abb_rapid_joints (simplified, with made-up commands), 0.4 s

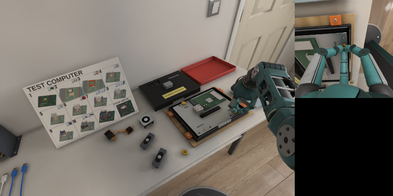R joints -4 -6 95 9 -50 166, 410 35 51, 0 0 -100, -97 -24 0, 6, tips 0 -11 152, 9 5 153, -10 6 152. Torso joints 829. Base. Camera -114 183 559, 65 36 -67, 37 -92 -13
MoveAbsJ [-3.7,-5.7,94.9,8.8,-50.1,166.4], v10, fine, tool0;
g_MoveTo 5.6;
Set_thumb [0.0,-11.1,152.1];
Set_index [9.3,5.4,152.5];
Set_middle [-9.8,5.7,152.5];
Set_torso [829.0];
Set_base [0.0,0.0,0.0];

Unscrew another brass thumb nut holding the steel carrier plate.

MoveAbsJ [2.6,-2.5,90.1,31.4,-61.2,125.6], v300, fine, tool0;
g_MoveTo 5.4;
Set_thumb [0.0,-11.0,152.5];
Set_index [10.0,5.3,153.1];
Set_middle [-10.0,5.9,152.7];
